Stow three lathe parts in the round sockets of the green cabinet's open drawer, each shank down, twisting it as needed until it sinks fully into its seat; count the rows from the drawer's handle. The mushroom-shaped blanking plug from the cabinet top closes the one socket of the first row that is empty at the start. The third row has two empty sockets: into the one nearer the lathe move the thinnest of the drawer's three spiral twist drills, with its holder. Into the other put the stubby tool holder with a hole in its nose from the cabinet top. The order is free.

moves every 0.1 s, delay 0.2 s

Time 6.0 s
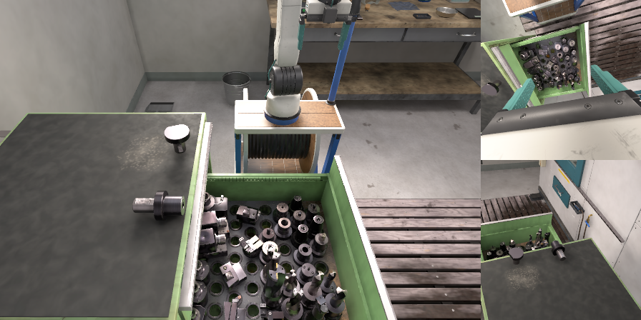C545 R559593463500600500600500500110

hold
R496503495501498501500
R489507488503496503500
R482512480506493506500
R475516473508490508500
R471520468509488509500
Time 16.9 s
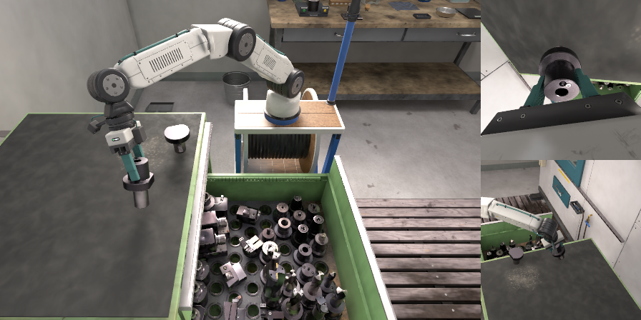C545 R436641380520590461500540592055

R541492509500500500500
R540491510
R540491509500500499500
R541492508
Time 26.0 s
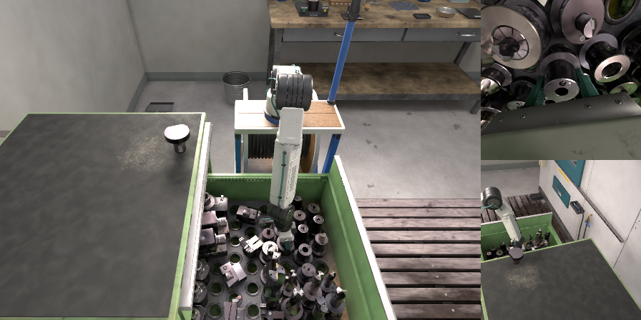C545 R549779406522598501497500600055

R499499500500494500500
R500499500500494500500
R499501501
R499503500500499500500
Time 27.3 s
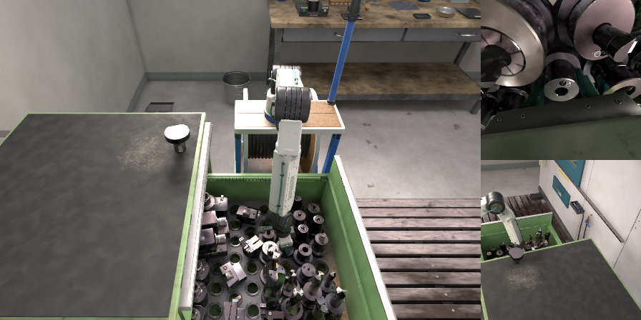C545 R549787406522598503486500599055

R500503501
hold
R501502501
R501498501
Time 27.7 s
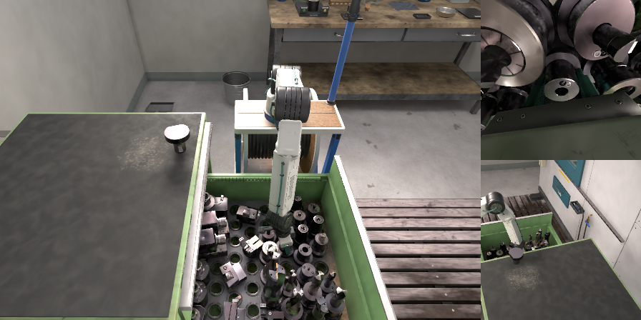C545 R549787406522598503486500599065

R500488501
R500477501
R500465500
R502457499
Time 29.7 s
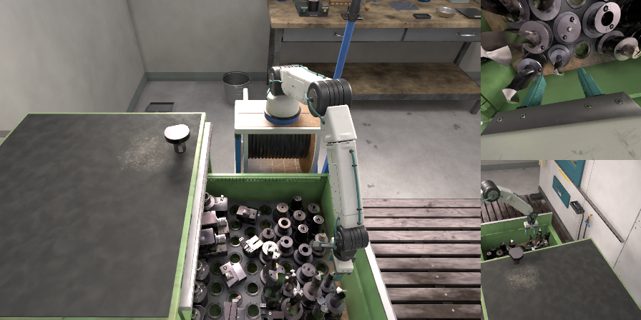C545 R584758364500600502500498600063

R499531500
R499523500
R500512500
hold
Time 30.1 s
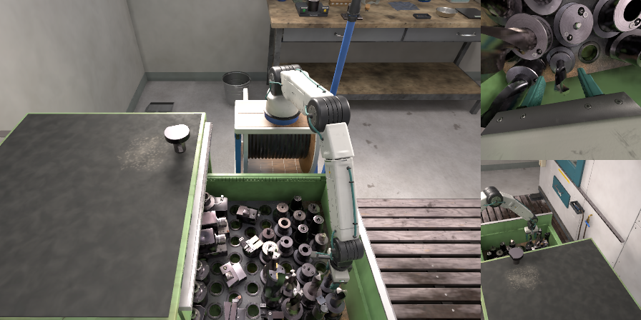C545 R584773364501600501500499600063

R500500501
hold
R500500500500500500460
R500500500500500500460
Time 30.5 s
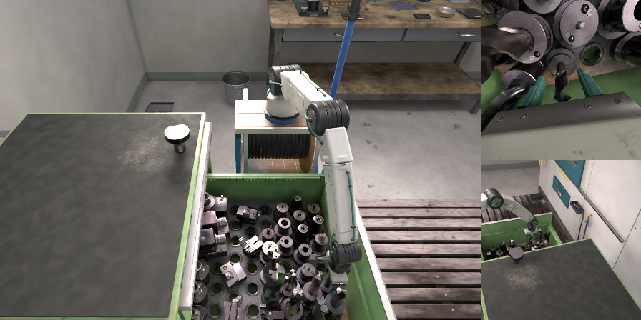C545 R584775364501600501500499600063

R500500500500500500460
R500499500500500500460
R500499500500500500469
hold
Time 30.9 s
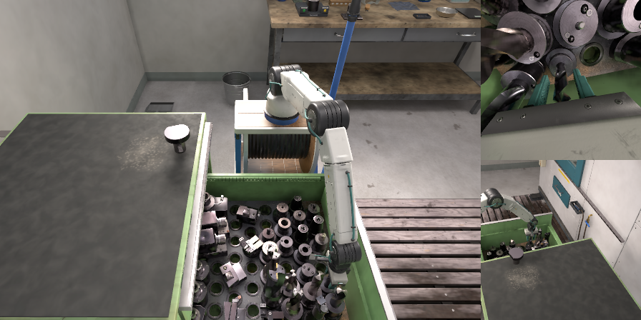C545 R584775364501600501500499600024

hold
hold
R500498500
R500490499
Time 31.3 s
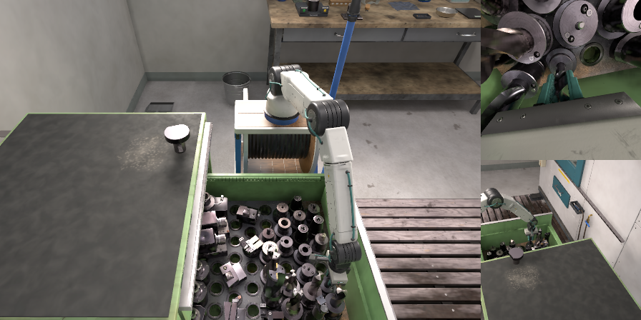C545 R584775364501600500500500600023

R500480499500500501500
R500468498
R500459499
R500447499
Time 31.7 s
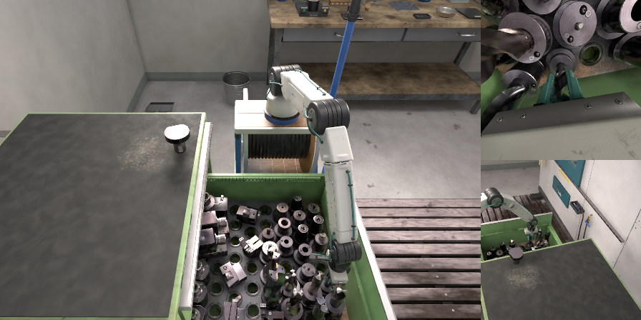C545 R584771364500600500500500600023

R500440499
R500438499
R500440499
R498439501
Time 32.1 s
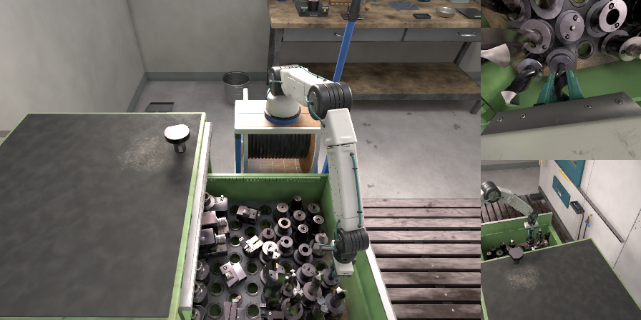C545 R584751364500600501500499600023

R493443505499501499500
R479463516499502500500
R464484526500503500500
R455497531501504500500
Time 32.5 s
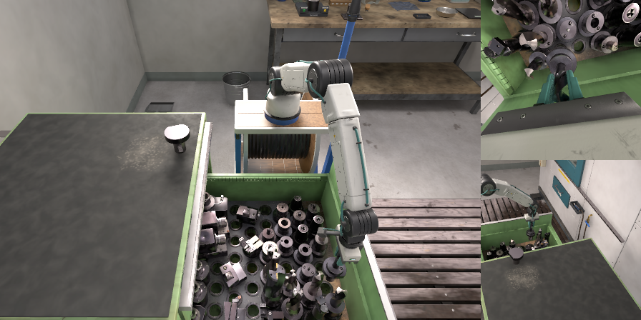C545 R581729366501600500501500600023

R454498530501504500500
R454497527500504500500
R455498523500504500500
R464505517500503500500
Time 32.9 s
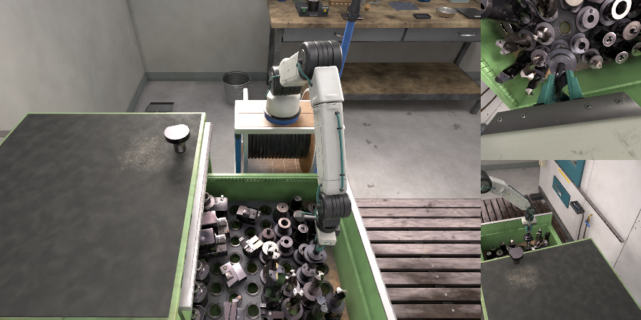C545 R562730378500600500507500600023

R476514512
R489523506501501500500
R497527502
R501530500
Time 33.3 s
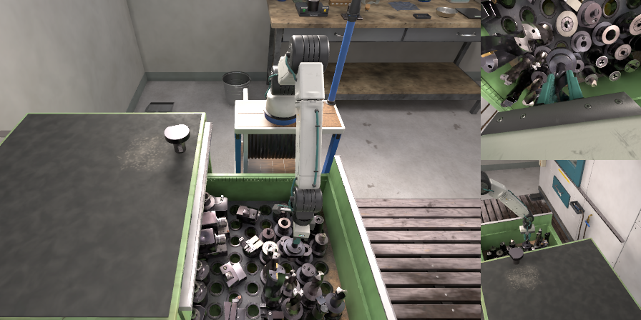C545 R548736385500600500511500599023

R500527500
R500521500
R500513501
R501503501
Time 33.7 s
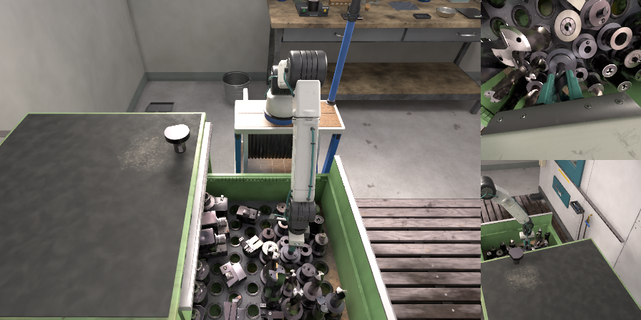C545 R547751385500600500511500599023

hold
R500493499
hold
R500495500
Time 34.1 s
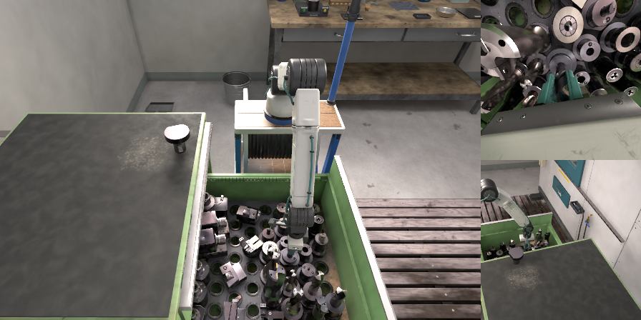C545 R547755385500600501511499599023

R500498501500503500500
R500502500500506500500
R499503500500506500500
R500501500500506500500
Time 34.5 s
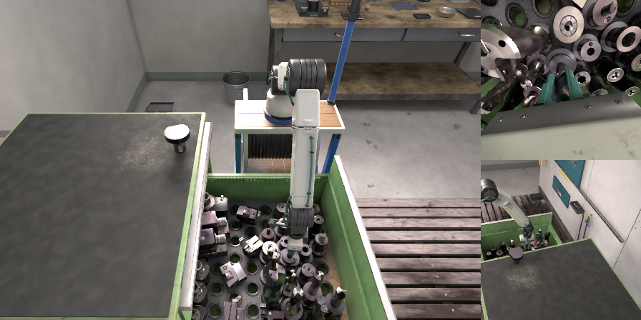C545 R547756385500600501514500599023

R500498501
hold
R500496499500495499500
R500496498500489500500
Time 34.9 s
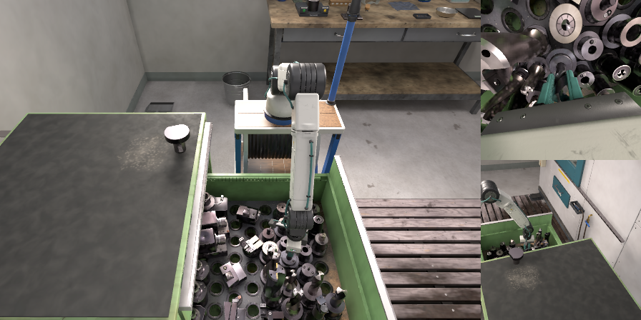C545 R547759385500600500521500598023

R502496499500486500500
R503496502499488499500
R501496503500498499500
R499496504501508499500
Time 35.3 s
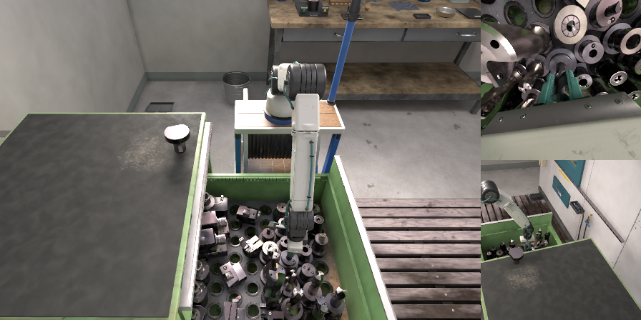C545 R547759384499600501505499600023

R497496502501513499500
R497497500501512500500
R499497498501502501500
R501497499501493501500
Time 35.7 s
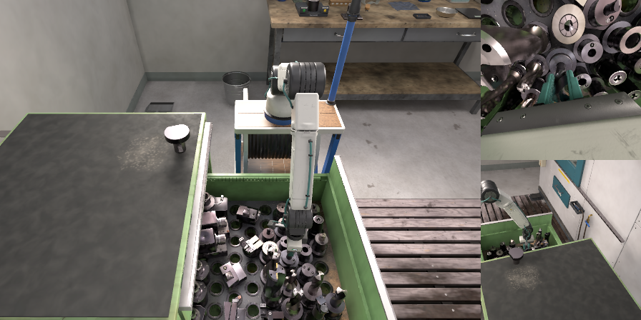C545 R547759385501600500516500599023

R501496500500493501500
hold
hold
R500499501499500500500
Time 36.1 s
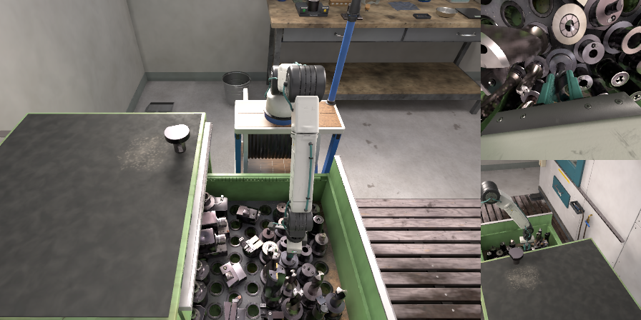C545 R547761385500600501511499599023

R501505502498499500500
R501509502499498500500
R500509501500497500500
R500507500500495500500
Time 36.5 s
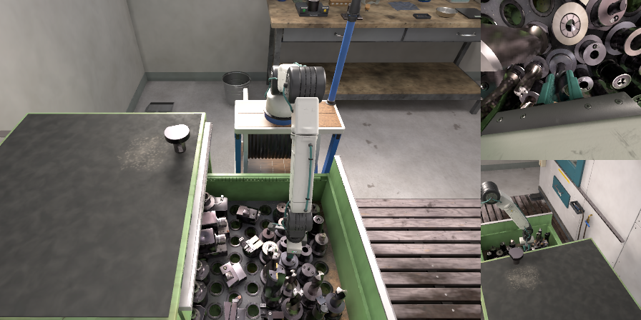C545 R547764385500600499510501600023

R500503500500494500500
R500500500500495500500
R500499500500495500500
R500502500
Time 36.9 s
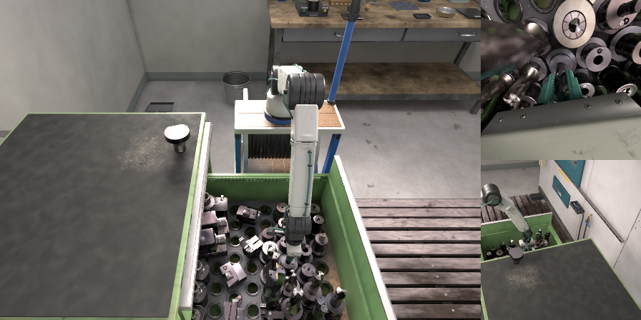C545 R547769385500600500502500600023

R500504500
R500503500
R500500501
R500498500
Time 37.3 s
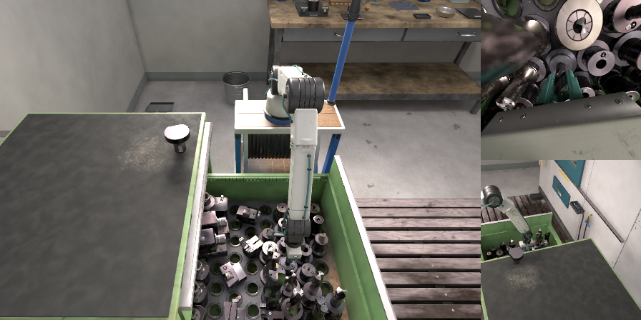C545 R547773385500600499499501600023

R500497500
R500496500
hold
hold
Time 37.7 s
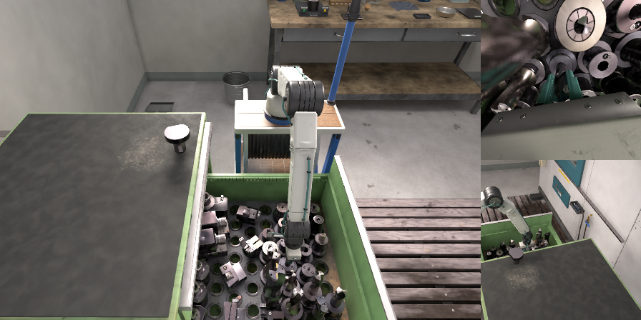C545 R547774385500600500499500600023

R500502501499500500540
R500503501499500500540
R500503501499500500540
R500502501499500500540
R500500501499500500540
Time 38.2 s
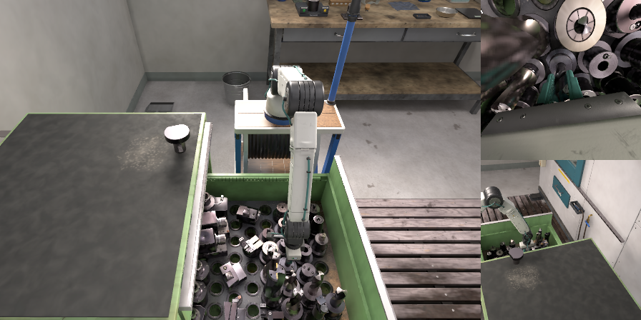C545 R547775385500600500499500600049

R500497500500500500527
R500488500
R500477500
R500463501
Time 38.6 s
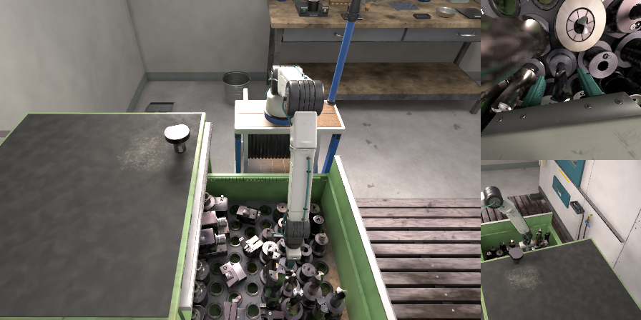C545 R547772385500600499499501600067

R500452501
R500446500
R500446500
R498446501
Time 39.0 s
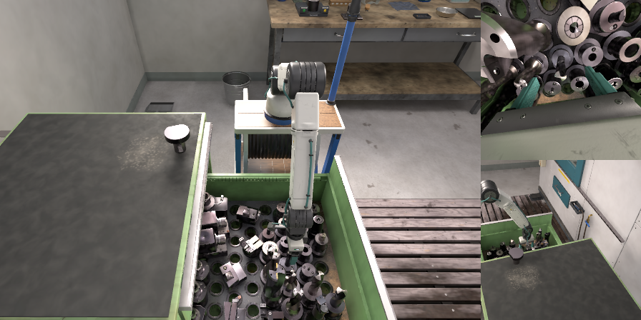C545 R547753385500600499499501600090

R495447502500499500500
R491448504
R488448505500499500500
R484449507501498500500
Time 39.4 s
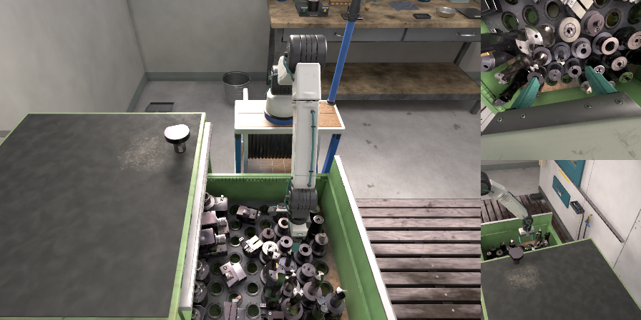C545 R545729386500600499498501600090

R481451509501497500500
R477452511500497500500
R475453512500497500500
R474455512501497500500
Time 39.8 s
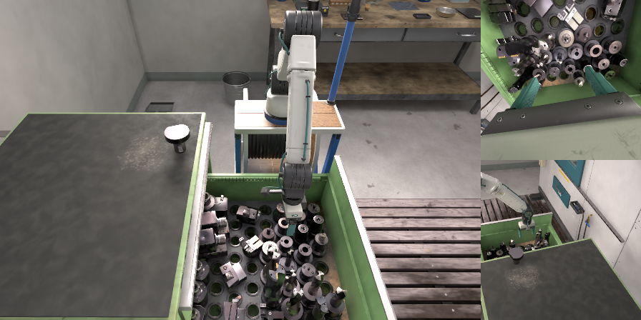C545 R537707390500600499494501600090

R473456512501497500500
R472455513500497500500
R473454513500497500500
R474455512501497500500
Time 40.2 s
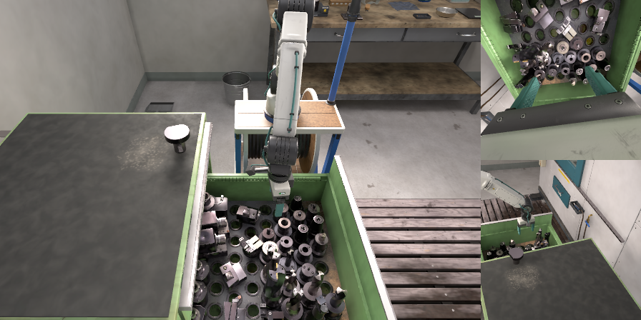C545 R525687395500600499489501599090

R473455512501497500500
R473455512500497500500
R473455513500497501500
R471457513501497501500
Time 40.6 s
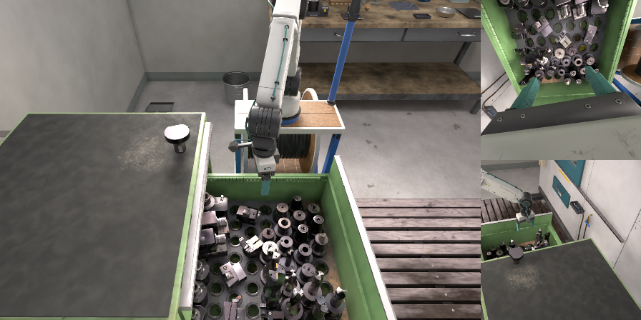C545 R513667401501600499485501599090

R468459515501497500500
R465463516500497500500
R462467518500496500500
R458473519501496500500
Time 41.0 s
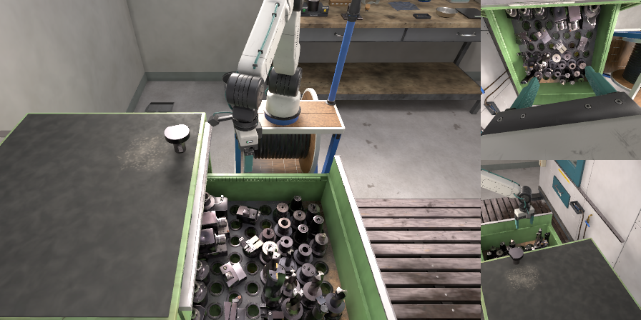C545 R499649407500600500480501598090

R456478521500497500500
R454485521500497500500
R452490522500497501500
R451497522501497501500
